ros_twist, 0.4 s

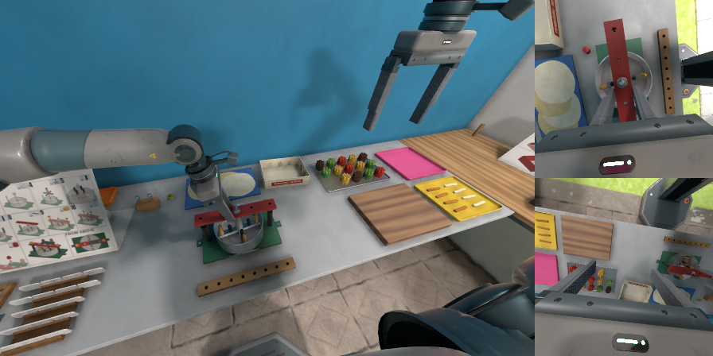R 442 -428 419, 0 0 -100, 0 100 0, 128. L 508 -6 142, -1 -22 -98, -100 2 1, 39. Base. Camera 135 -25 599, 72 -21 -67, -28 -96 0

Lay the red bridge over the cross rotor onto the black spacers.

right_twist: {linear: {x: 0.000, y: 0.000, z: 0.000}, angular: {x: 0.00, y: 0.00, z: 0.00}}
right_gripper: {position: 0.128}
left_twist: {linear: {x: 0.000, y: -0.002, z: -0.005}, angular: {x: 0.00, y: 0.00, z: 0.00}}
left_gripper: {position: 0.030}
cmd_vel: {linear: {x: 0.000, y: 0.000}, angular: {z: 0.000}}
